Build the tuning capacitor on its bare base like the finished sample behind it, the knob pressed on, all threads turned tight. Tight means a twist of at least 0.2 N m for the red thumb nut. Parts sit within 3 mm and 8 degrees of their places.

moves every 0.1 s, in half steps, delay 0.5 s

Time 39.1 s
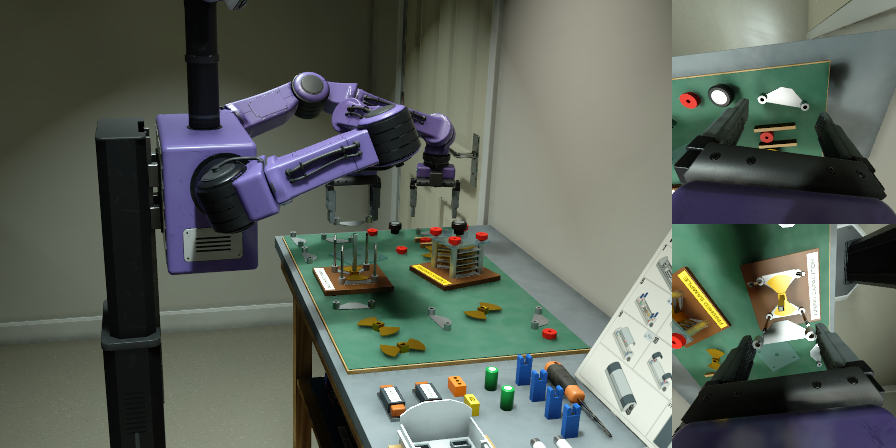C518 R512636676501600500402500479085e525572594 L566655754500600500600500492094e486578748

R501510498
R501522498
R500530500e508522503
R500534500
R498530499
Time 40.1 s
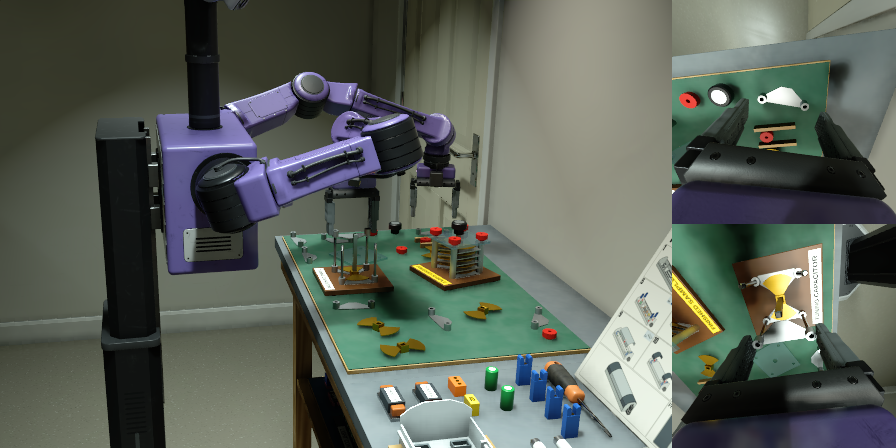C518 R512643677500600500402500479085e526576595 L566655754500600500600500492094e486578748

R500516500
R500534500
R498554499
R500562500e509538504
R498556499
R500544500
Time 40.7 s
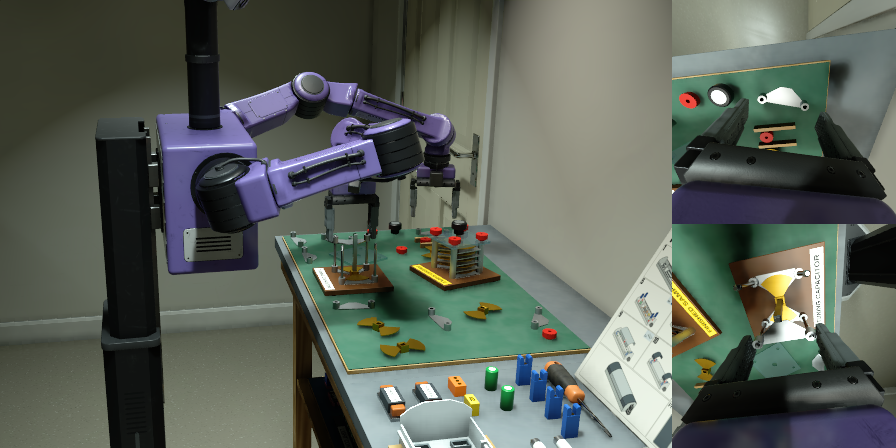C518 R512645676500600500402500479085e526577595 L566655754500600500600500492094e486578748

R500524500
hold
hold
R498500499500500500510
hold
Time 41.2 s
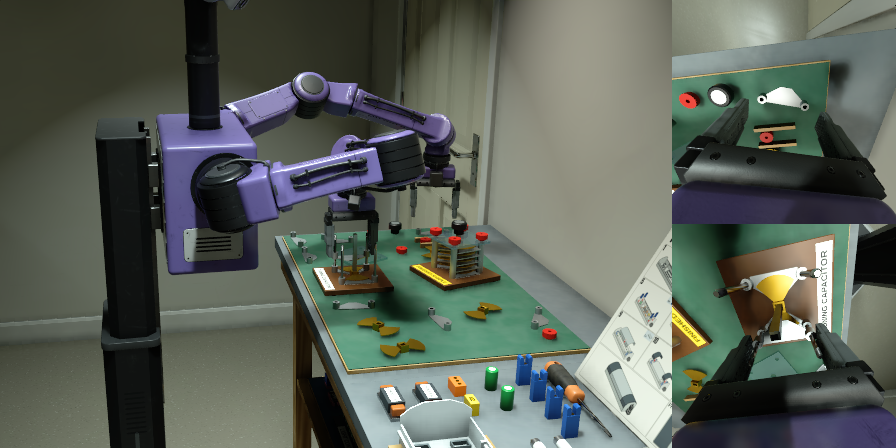C518 R512656676500600500402500479085e528583596 L566655754500600500600500492094e486578748

hold
hold
hold
hold
R500476500 L500524500
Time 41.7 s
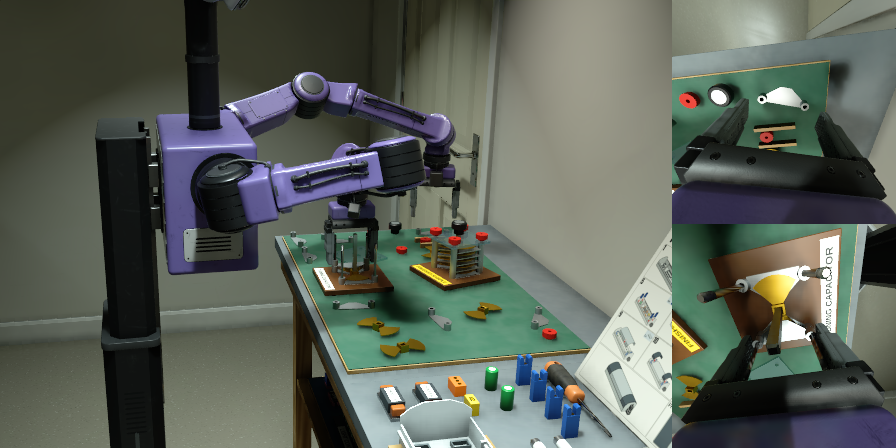C518 R511658676500600500402500479094e528584597 L566655754500600500600500492094e486578748

R500450500 L498546499
R502418501e490458493 L498560499
R501402498500502500500e487452487 L498552499
R504406483500506500500e487452472 L500534500
R509424461500514500500e488456453 L500516500
R516456426499526502500e489468423
R524482396499538502500e488482396 L499498497500500500479
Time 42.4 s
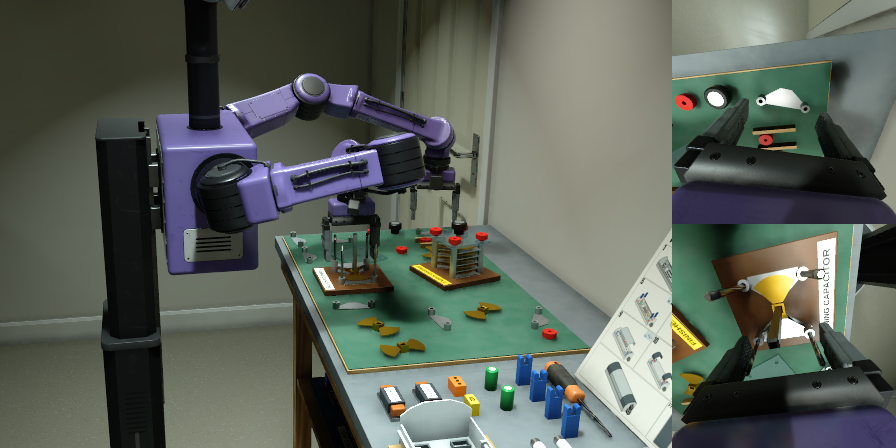C518 R511653676500600500402500479094e527580596 L566660754500600500600500492094e487581748

R529506373499548502500e482494372 L501498498
R532518362500554500460e472504361
R532524358500560500460e461512361
R532526358497564501460e451520364
R532528358497566501484e439528368
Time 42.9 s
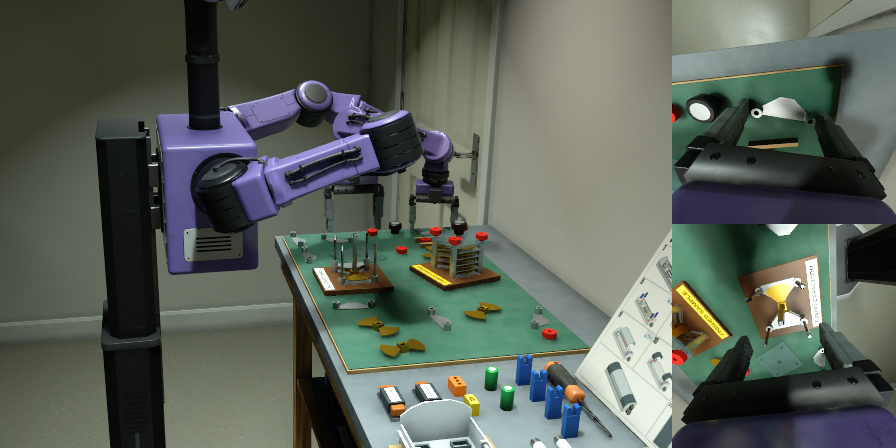C518 R513637669500600500401500489094e524571583 L566666754500600500600500492094e487583748

R532530358497568501500e430540371 L500496500
R532530358498568499500 L500478500
R532530358497566501500 L498456496
R531530360499564502500 L491436484
R531532360499560502500 L479428467500498500500
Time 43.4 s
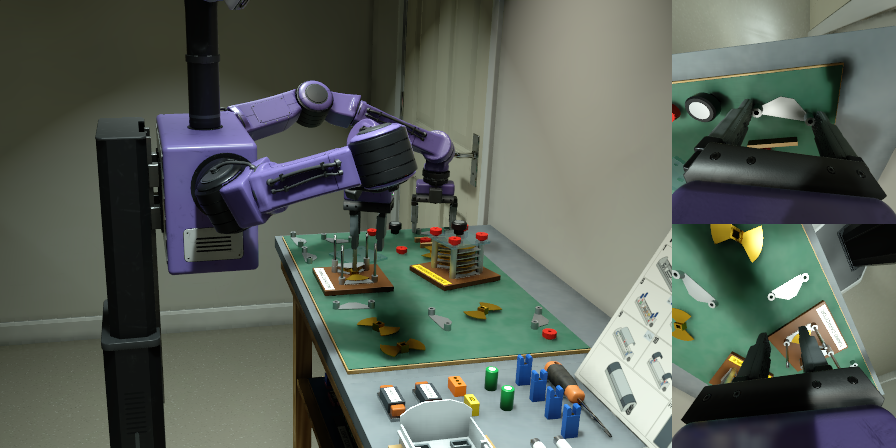C518 R521641639500600500405500532038e515574553 L566666754500600500600500492085e488583748

R528534367498554499500 L465434438500494500500
R528536379498546499500 L451444412500492500500
R521534403497534501500 L441456391500492500500e461428498
R515530431497524501500 L436464383499490502500
R509522461 L434470379499490502500
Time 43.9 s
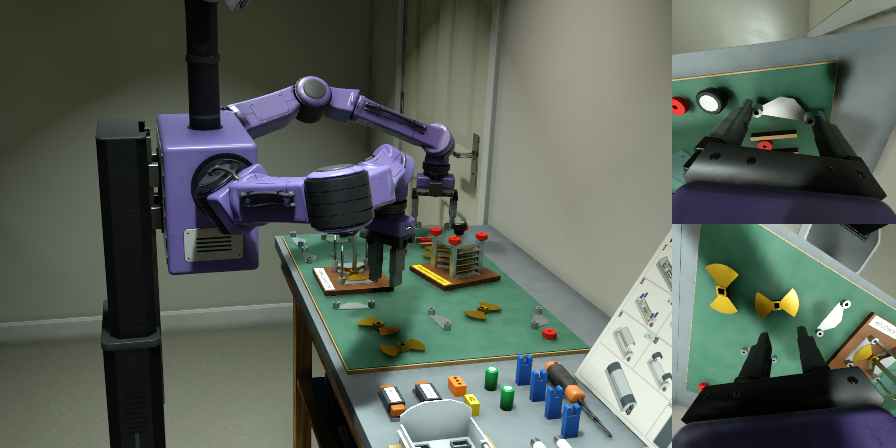C518 R528647608500600501432499573038e495587528 L566658753500600500600500492085e485576749

L434474379499488502500
L433474376499488502500
L433474376499488502500
L432474375499488502500
L432474375499488502500e483454453
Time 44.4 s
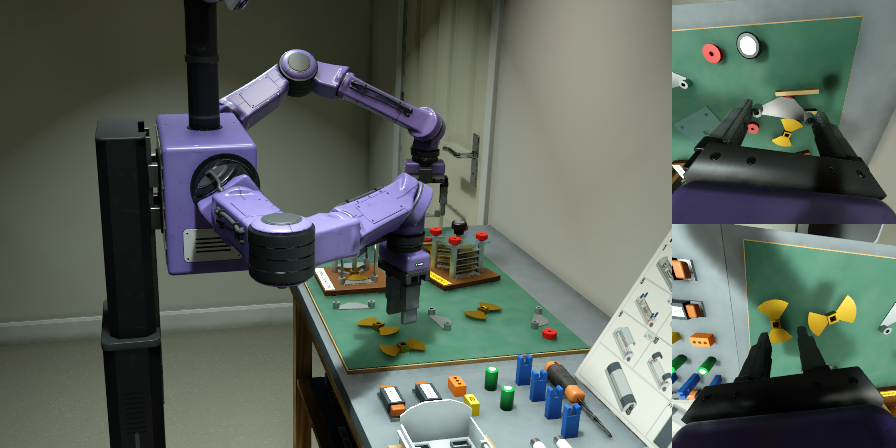C518 R532654586500600501456499590038e481598520 L555647732501600501600499498085e477561747

L433474376499488502500
L433476376499488502500
L433476376499490502500
L433476376499490502500
L435478377497490501500
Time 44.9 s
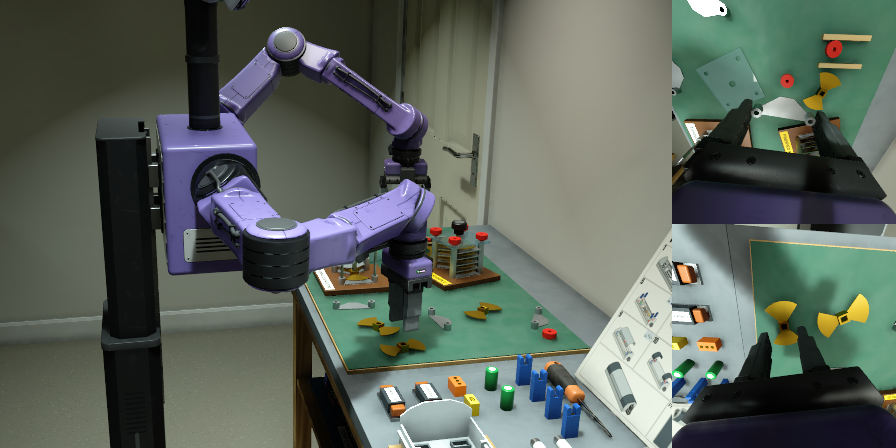C518 R533655585500600500456500590038e481598520 L540641705500600501600500507085e472548738

L438482384498490499500
L445490398
L456498418499496502500
L470514444499496502500
L483524467
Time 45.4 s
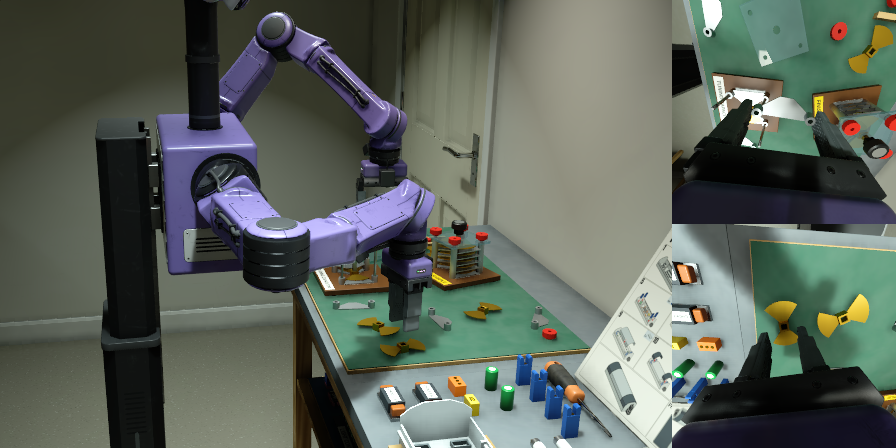C518 R533655585500600500456500590038e481598520 L526636679500600501599500515085e469540724

L492524487
L498512496
hold
hold
L500504500
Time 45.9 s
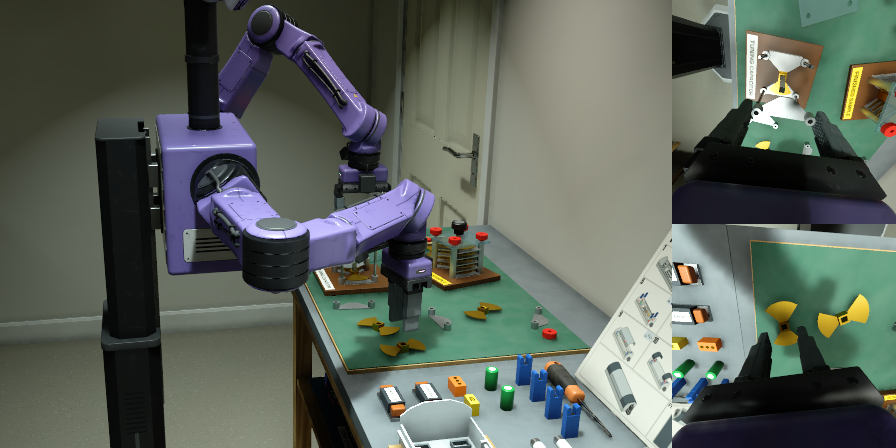C518 R533655585500600500456500590038e481598520 L516635660500600501598500520085e468537712

L501512503
L501522503
L499530502
L500532500
L500530500
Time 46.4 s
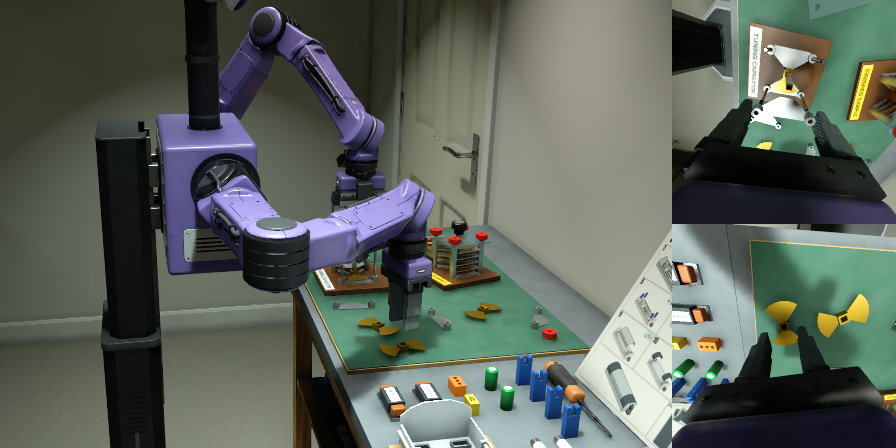C518 R533655585500600500456500590038e481598520 L515638659500600500598500521085e468537712

L500520500
hold
hold
hold
L499516502
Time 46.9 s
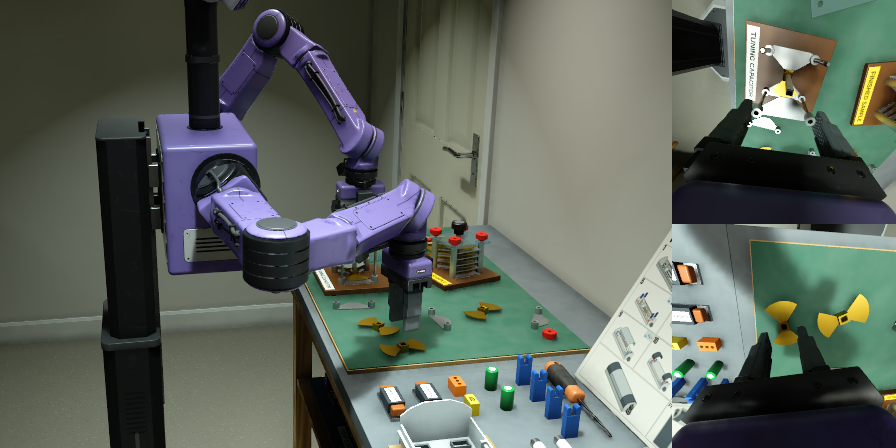C518 R533655585500600500456500590038e481598520 L515644659500600500598500521085e471539710

L500534500e519514496
L500556500
L500562500
L499556502
L500542500
L497524501
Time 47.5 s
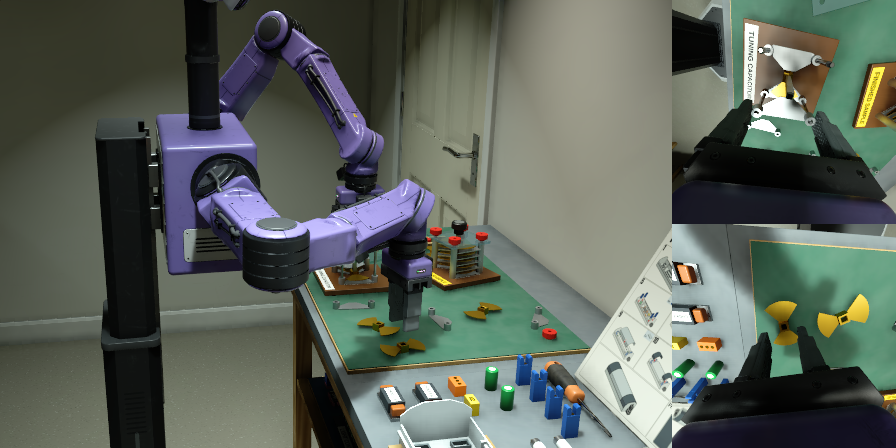C518 R533655585500600500456500590038e481598520 L515646659500600500598500521085e472540709

L500510500
hold
L500500500500500500510
hold
hold
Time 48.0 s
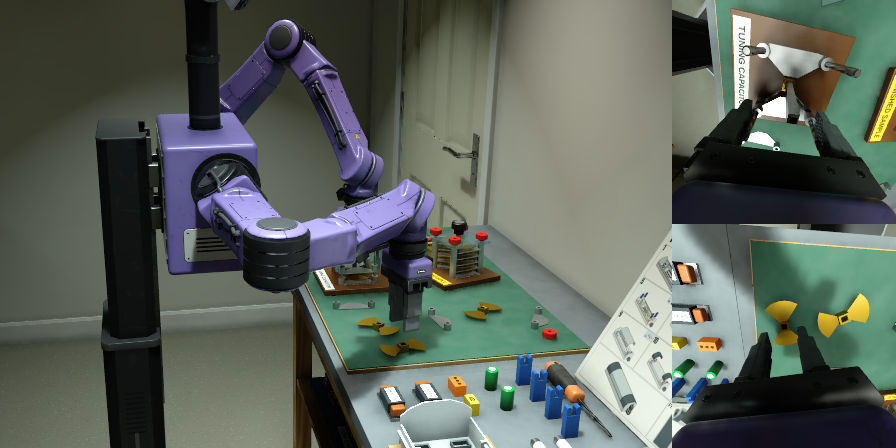C518 R533655585500600500456500590038e481598520 L515658659500600500598500521085e478544706

hold
hold
hold
R500522500 L500478500
R500546500 L500450500
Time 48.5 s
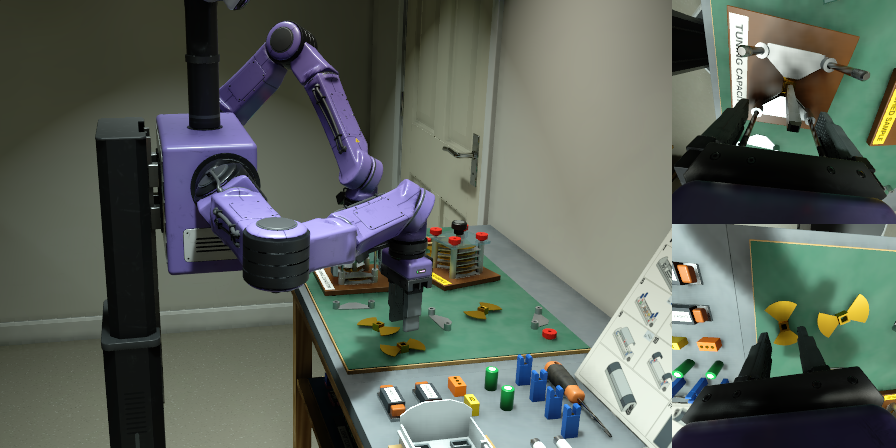C518 R533655585500600500456500590038e481598520 L515658659500600500598500521094e478545706

R500558500 L500418500
R499552502 L499400504
R499532502 L498406518500504500500
R499516502 L495426540500506500500
L490460573500512500500
R502500501500502500470 L488488605500516500500
L484510629502522501500
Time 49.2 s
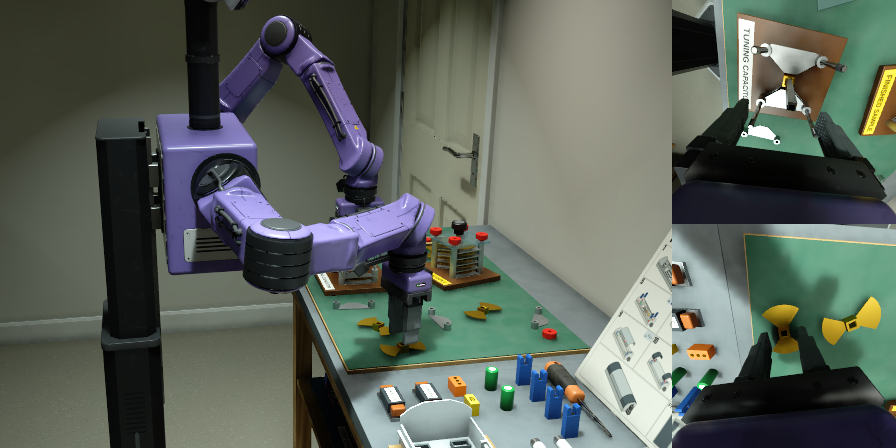C518 R533663585500600500456500590038e481599520 L515647659500600500598500521094e472540710

L481522641501526503500e464516611
L481530644502528501500e461526616
L480534645500530500500e455534614
L481534644500530500500e448538607
R500496500 L480534645502530501500e442544601
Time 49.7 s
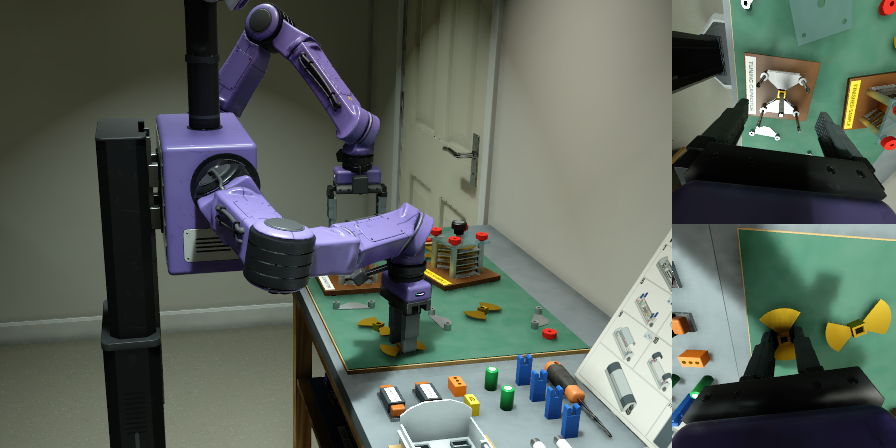C518 R533665585500600500457500590015e482599520 L513638675501600500599499511094e464537726

R498476499 L481536644503528499500e437552595
R498452503500498500500 L481538644503528499500e434558588
R494432520500490500500 L481538636503526499500e435558577
R488426543500480500500 L483538623502522501500e441556564
R481430579500464500500 L488536598502516501500e457548546
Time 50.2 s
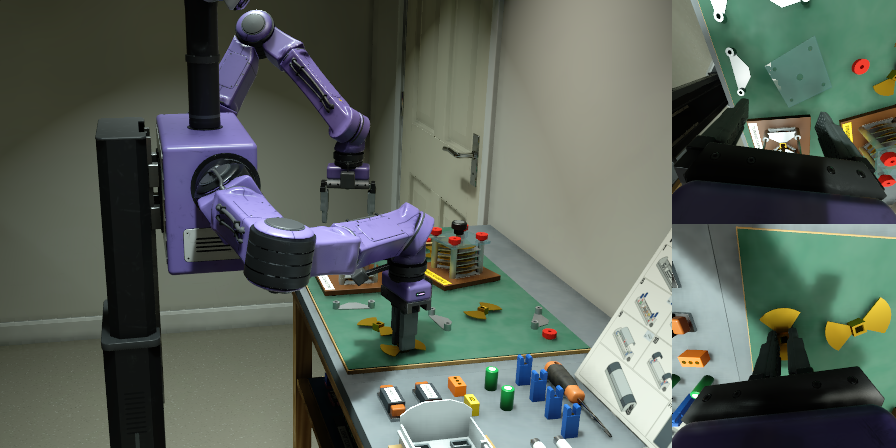C518 R533665585500600500457500590015e482599520 L509644707500600499599500489094e453544751

R476440609500452500500e583434546 L491532571502510501500
R471450630499440502500e601422565 L497522541
R467458639500434500500 L498512518503502499500
R465462643502430501500
R463464641502426501500 L499500502
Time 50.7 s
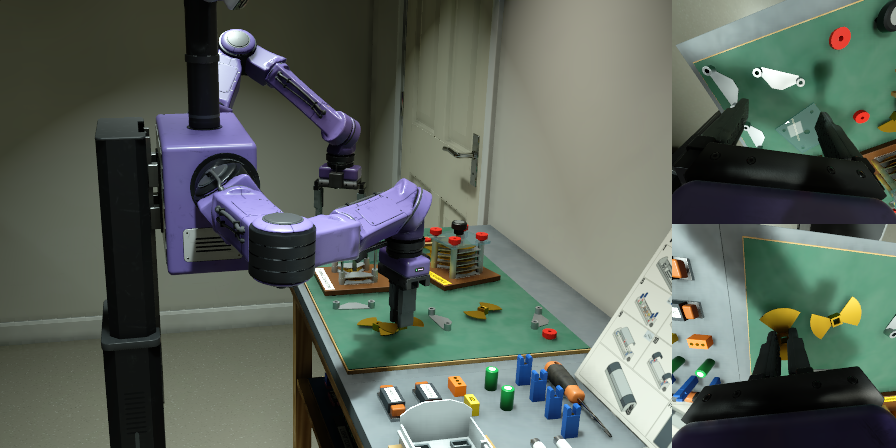C518 R531652592500600500448500585015e485595522 L505652734500600499596500471094e439557767

R465466643502426501500e584446619
R466466645502426501500e577460626
R466468645502428501500e567470634 L500500500
R466468645503430499500e554476635
R466472638503438499500e541484633
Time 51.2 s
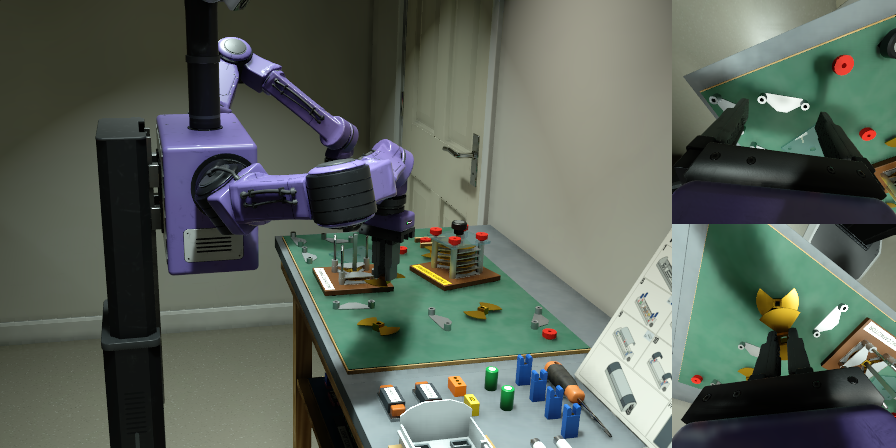C518 R525642621500600499414501551015e507577540 L505655739500600500595500469094e437560769

R468478628504448501500e529492623
R474488603502460501500e520500600
R483498575502472501500
R493502543
R498504518503494499500
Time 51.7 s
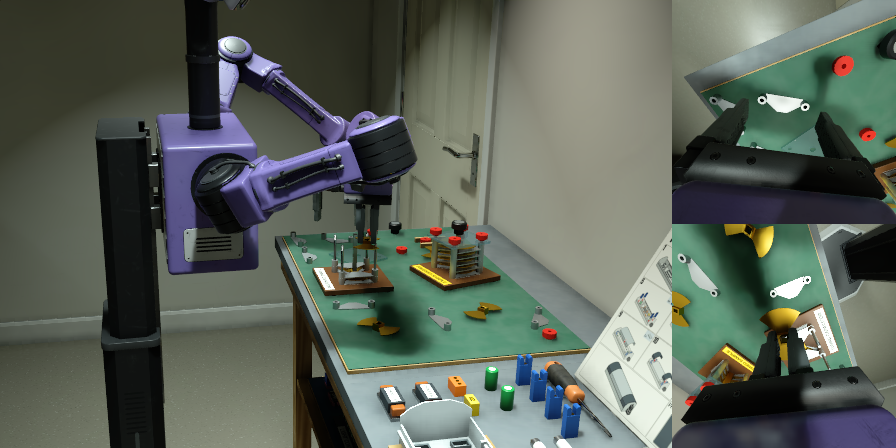C518 R517635652500600499400500500015e521569570 L505655739500600500595500469094e438559769

hold
hold
hold
R502504501
R502508501
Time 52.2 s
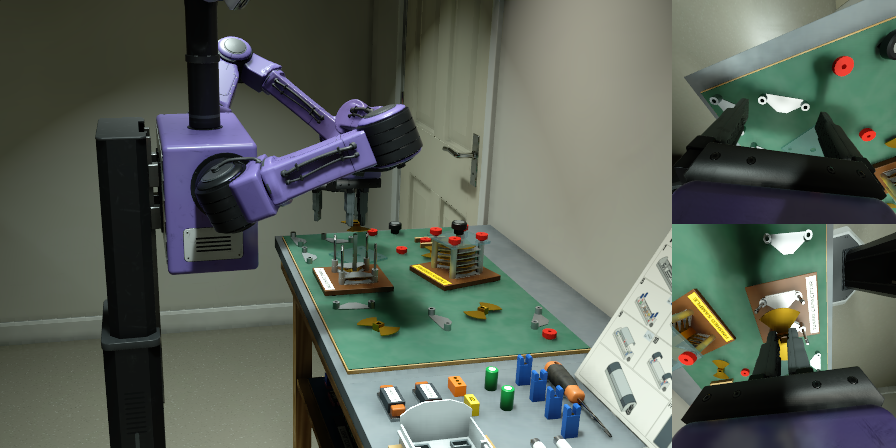C518 R513634668500600499402500480015e524569585 L505655740500600500595500469094e438559769

R501514498
R501516498
R498516499
R500518500
R500526500
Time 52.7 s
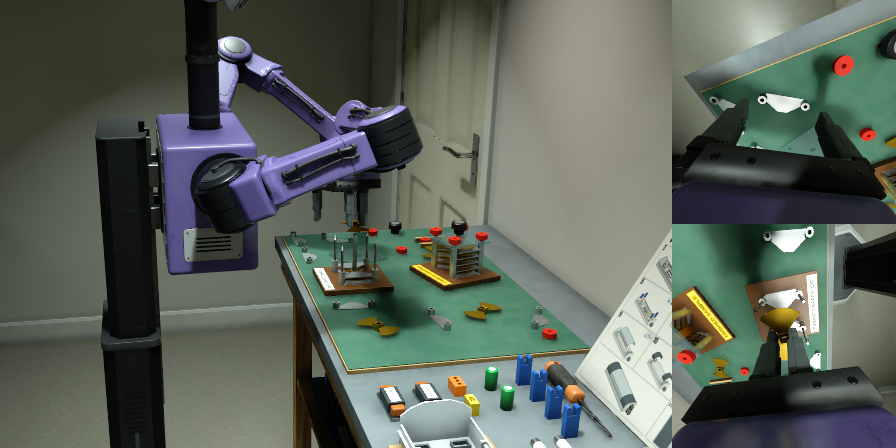C518 R513635668500600500402500480015e524570585 L505655740500600500595500469094e438559769

R500538500
R498554499e511532505
R498564499e514540504
R500570500
R500566500
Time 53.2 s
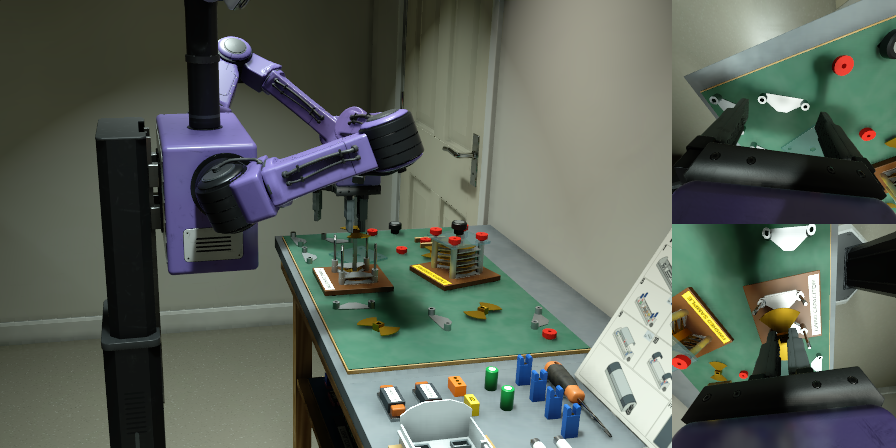C518 R514639668500600500402500480015e525572585 L505655739500600500595500469094e438559769

R500556500
R500540500
R498524499
hold
hold
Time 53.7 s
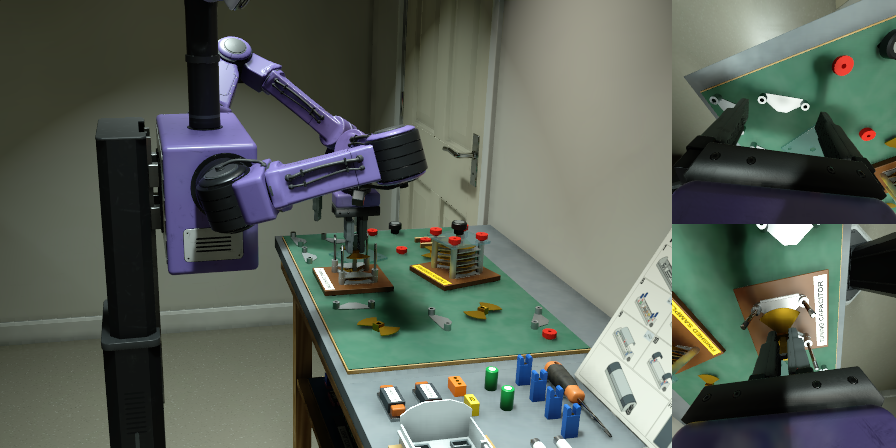C518 R513652668500600500402500480015e527579587 L505655739500600500595500469094e438559769

R500498500500500500515
hold
hold
R500500500
hold
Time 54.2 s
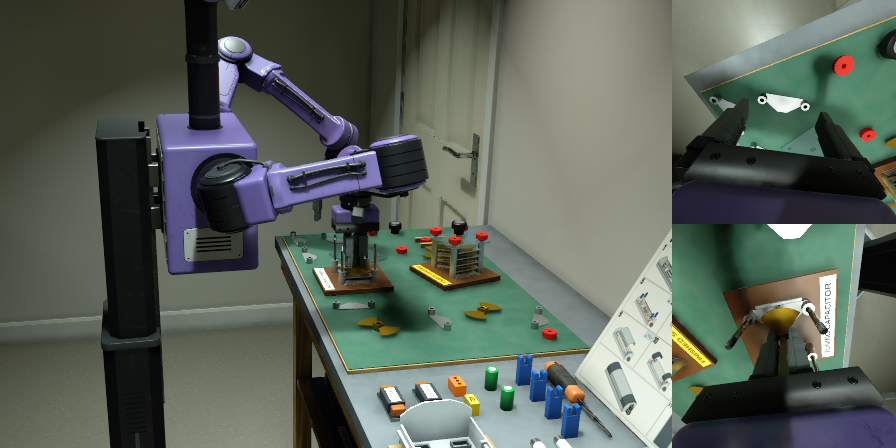C518 R513658667500600500402500480015e528582588 L505655739500600500595500469094e438559769

hold
R500478500e499496494 L500524500
R500452500 L500546500500498500500
R500418500 L500560500
R503400499e483446489 L500552500
R509398494500506500500e482448483 L500532500
R522412488500514500500e482456476
R550442471499530502500e486472464 L501502498
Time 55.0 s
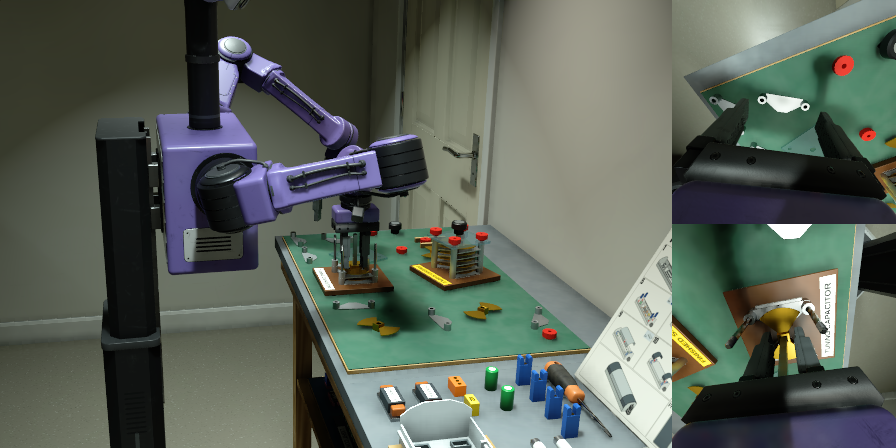C518 R513656668500600500402500480030e527581587 L505657739500600500595500469094e439560770

R579472457499544502500e489488455 L501500498500500500479
R605500443499560502500e493500445
R617516436500572500540e493506445
R622524432500582500540e493508452
R624526433498588499540e494510462
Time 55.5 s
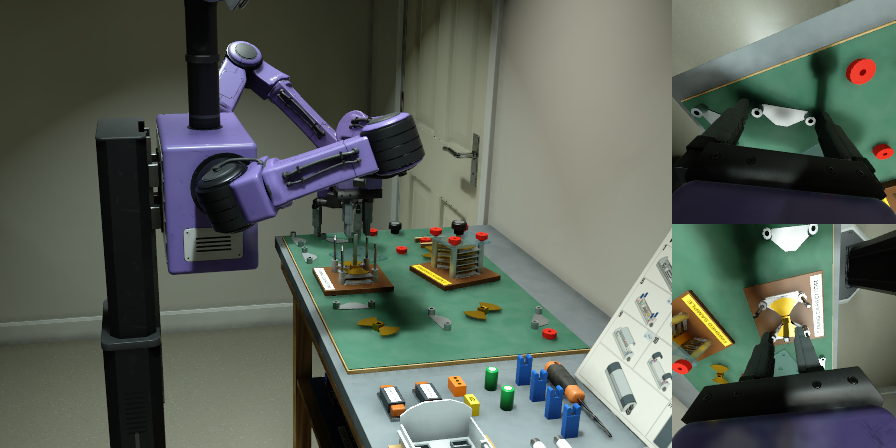C518 R516636666501600500401501484030e524570583 L505666740500600500595500470094e443562770

R624528433498592499524e496508471
R623530435498594499500e499510480 L500496500
R624530433499596497500e501510488 L500480500
R622532432499596497500e504512498 L499458497
R622530432499596497500e507514507 L501438488500496500500
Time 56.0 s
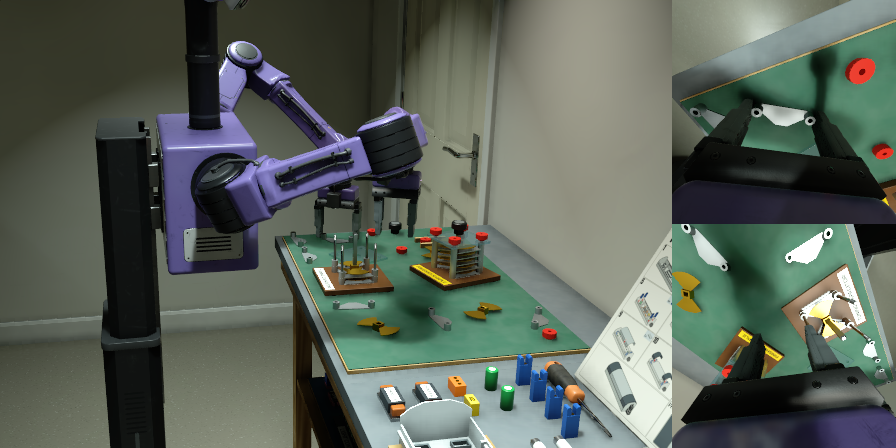C518 R539637654499600500406499534081e522571572 L505666739500600500595500470085e443562770

R621530434500594500500e512520515 L502428472500492500500
R623532435500590500500 L506430441500486500500
R623534435501584498500 L510436413502480501500
R616536438499574497500 L513444391501474503500e544440438
R604534445499562497500 L514450377499472502500e549442430
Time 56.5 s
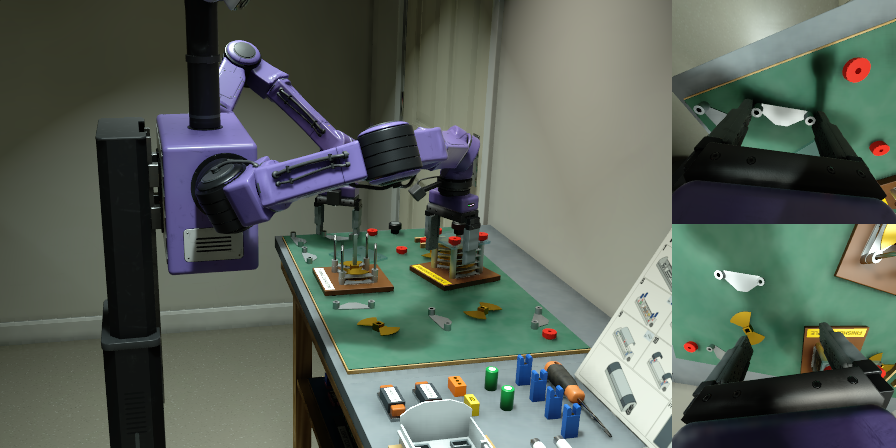C518 R566643639499600500452500588094e523574569 L505661739500600500595500470085e440560769

R581532458499546497500 L513454372497470501500e548446424
R555528472499532497500 L512456371498468499500e548448417
R529520486 L512460371498466499500
L513462369498468499500
R502504501500500500500 L513464372497470501500
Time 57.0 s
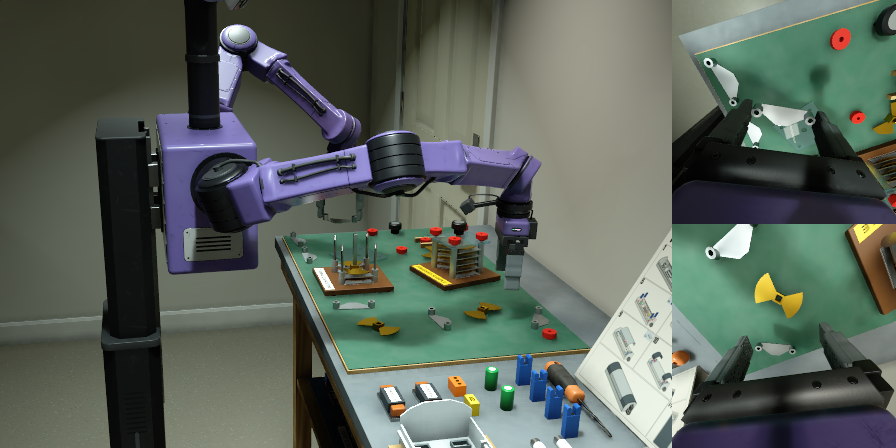C518 R592650625499600500515500599094e527581577 L507647724500600501599500483085e446548758

R501500503500500500500 L512470381497474501500
L512478400497480501500
L509490422498486499500
L506508448498492499500
L503522473
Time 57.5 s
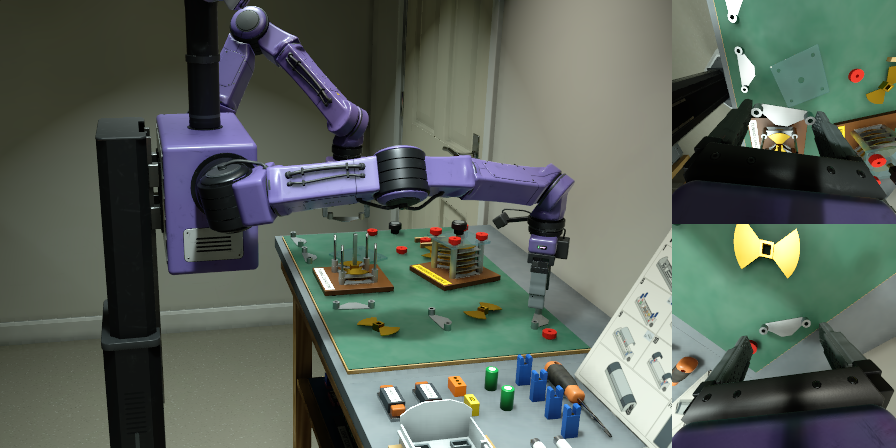C518 R602655619500600500533500594094e528586582 L509638696500600501600500507085e455537738

L502522489497498501500
L501512498
hold
hold
hold
